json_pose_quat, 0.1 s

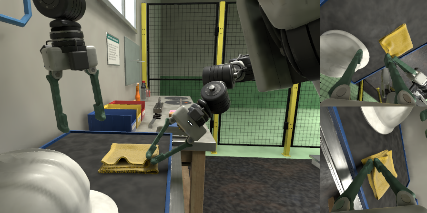R 436 299 999, 31 70 -64, 55 42 72, 3. L 487 463 1124, 3 -12 -99, 7 -99 12, 72. Camera 29 622 1238, 74 -64 -18, -65 -76 0
{"right": {"position": [0.436, 0.299, 0.999], "rotation": [0.016, 0.336, 0.841, 0.424], "gripper": 0.003}, "left": {"position": [0.487, 0.463, 1.124], "rotation": [0.060, 0.997, 0.038, 0.015], "gripper": 0.072}}

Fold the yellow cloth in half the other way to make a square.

{"right": {"position": [0.433, 0.301, 1.006], "rotation": [0.029, 0.325, 0.832, 0.448], "gripper": 0.000}}
